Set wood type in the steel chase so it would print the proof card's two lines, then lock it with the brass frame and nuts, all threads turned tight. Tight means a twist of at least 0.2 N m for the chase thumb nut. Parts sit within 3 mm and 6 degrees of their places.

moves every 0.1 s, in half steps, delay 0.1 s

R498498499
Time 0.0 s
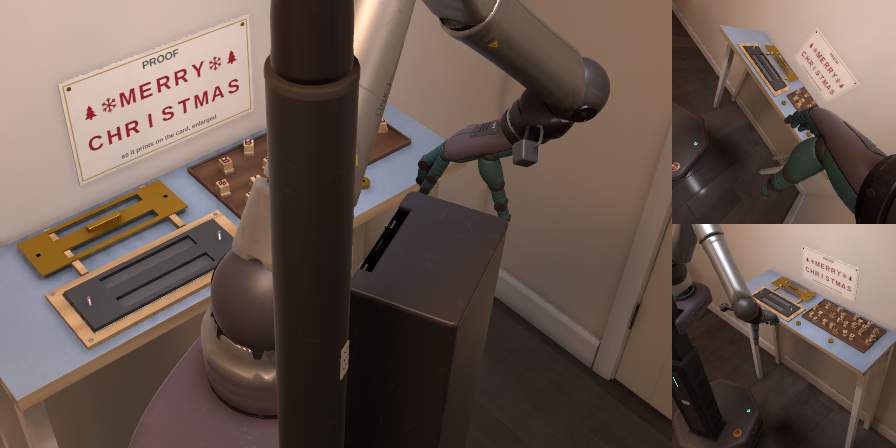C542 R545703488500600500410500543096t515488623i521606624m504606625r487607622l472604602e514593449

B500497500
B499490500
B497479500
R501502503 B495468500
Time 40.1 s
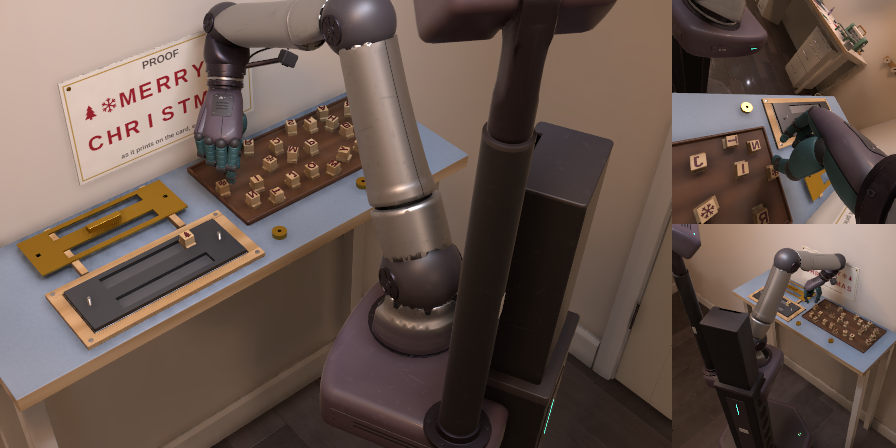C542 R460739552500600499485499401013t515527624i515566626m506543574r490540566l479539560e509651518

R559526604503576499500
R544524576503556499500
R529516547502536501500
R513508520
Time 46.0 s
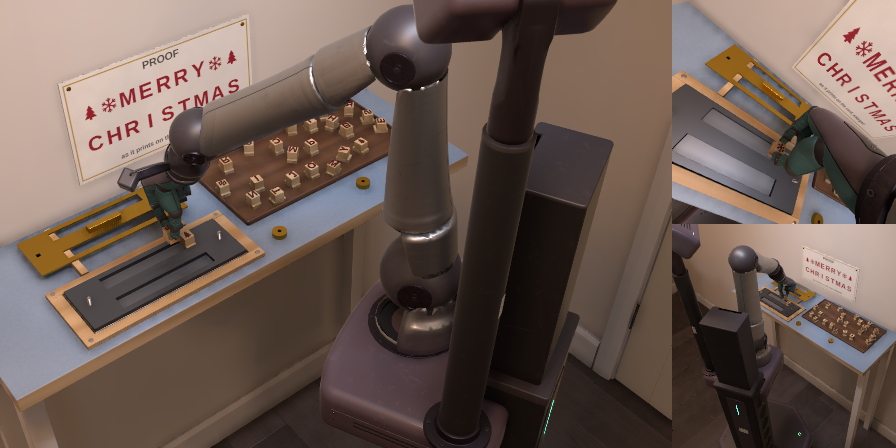C542 R436742517508599491436512576006t517532624i515560626m507545563r490543556l478542551e521638479

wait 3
R503498502t501515495i503483494
hold
hold
R503500502
hold
Rt500515495
hold
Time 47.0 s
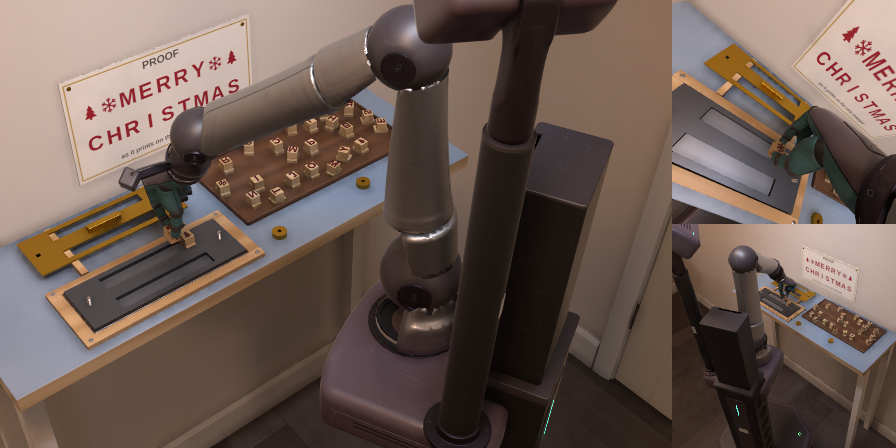C542 R437742518508599491436512576005t517532624i516560626m507545563r490543556l478542551e522638479

R506508502502492504500
R509516504505484508500
R511524505505484508500
R510526506
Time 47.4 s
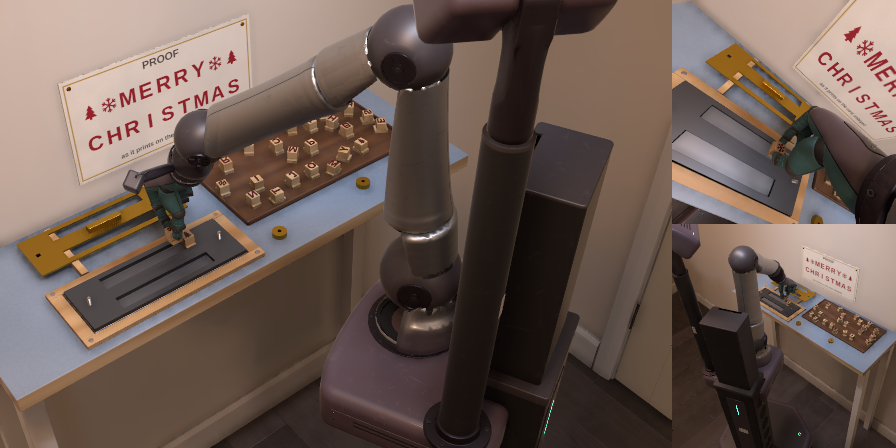C542 R437744518507599492433510574006t517532624i516560626m507545563r490543556l478542551e522638479

R507522504
R503518502
R501510503503500502500
R501506503505500503500
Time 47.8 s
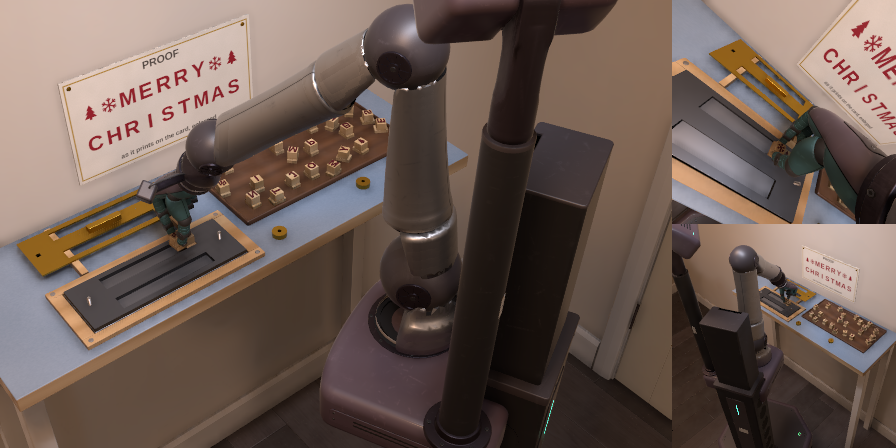C542 R438748519505600494430508571006t517532624i516560626m507545563r490543556l478542551e521638480

R503504502510500506500
R507504500512500510500
R508506495514500511500t499515495
R506506494510500511500
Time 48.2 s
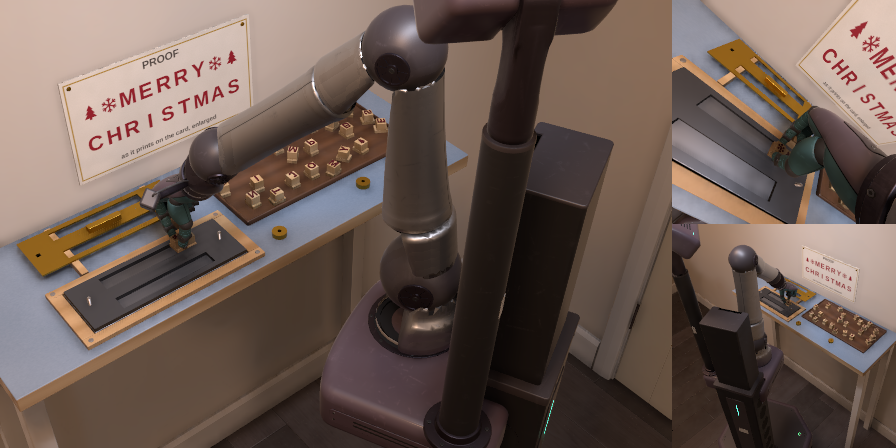C542 R438749519502600498430503571006t517532624i516559626m507545563r490543556l478542551e521638479

R505504496507500507500
hold
hold
hold
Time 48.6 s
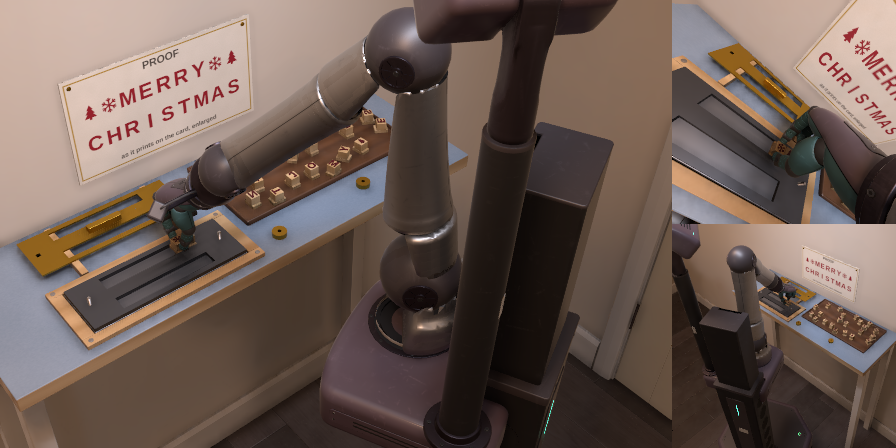C542 R439750519497600504430495571006t516532624i516560626m507545563r490543556l478542551e521638477

hold
Rt500509498i502491497
Rt500501500i500499500
Rt500498500i500502500
Rt500496500i499503500
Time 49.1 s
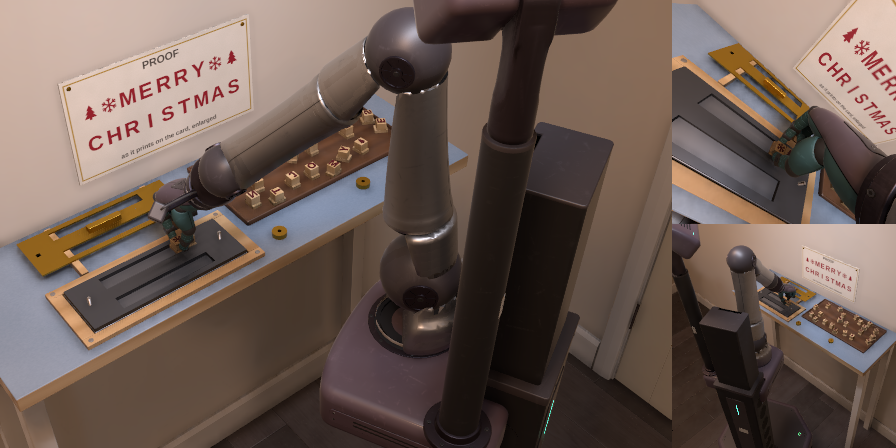C542 R439750519497600504430495571007t516532624i516561626m507545563r490543556l478542551e521638477

Rt499494500i499507499m500500502r500499502l500499501
Rm500498504r500498504l501498503
Rt499499500i500503499m500498508r500497505l501498506
Rm500499504r500499506l500500504
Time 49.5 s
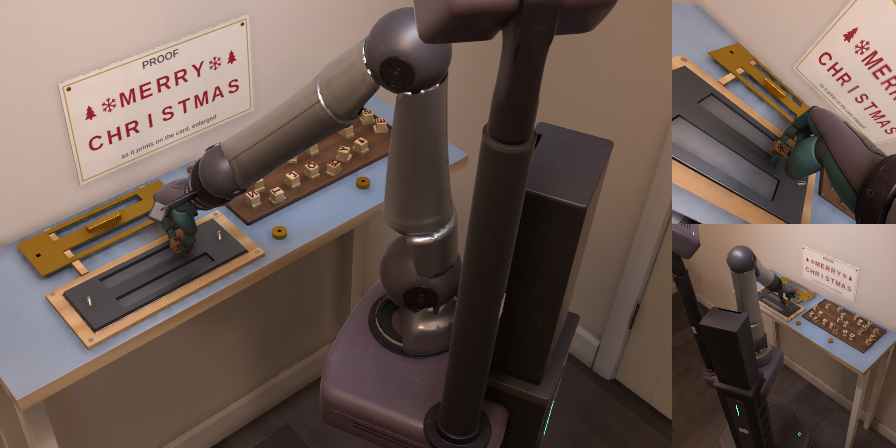C542 R439750519497600504430495571015t516527624i515567626m507545565r490542558l478541552e521638477

Rt499501500i500499500m500500502l500500502
R502500501m500500502r500501503l500500502
R502498501r500500502
R502492501i500499500r500500502
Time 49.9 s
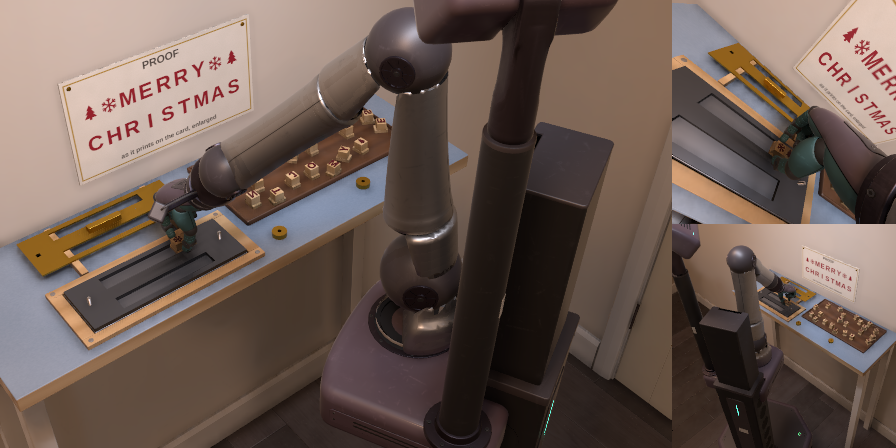C542 R439750519497600504430495571014t515527625i515567625m507543569r490541564l478540557e521638477

R505478503500502500500t499501500m499500502l500500501
R509456508498506499500
R526444522498516499500t501500500m500500502
R555444545498534499500t501500500m500500502l501499501
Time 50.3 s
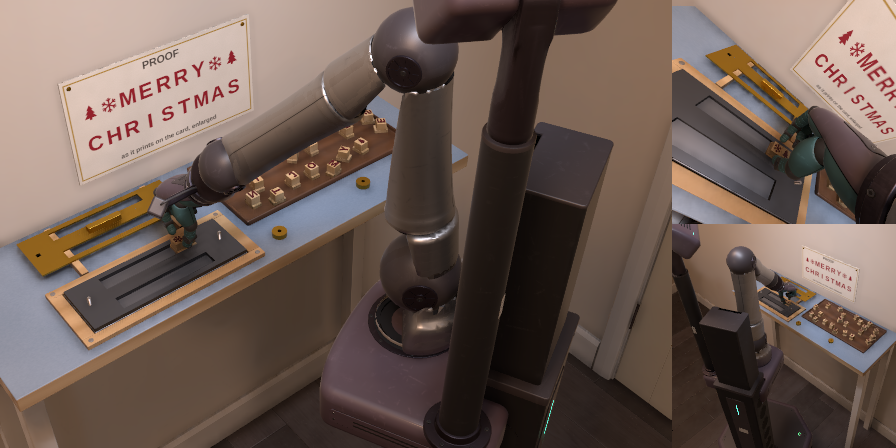C542 R439747519497600504431496572013t514528624i515567625m506543572r490541566l478540559e524638477

R584458568498552499500
R606476587497566501500
R615490595497574501500m500501501
R620498601498578499500
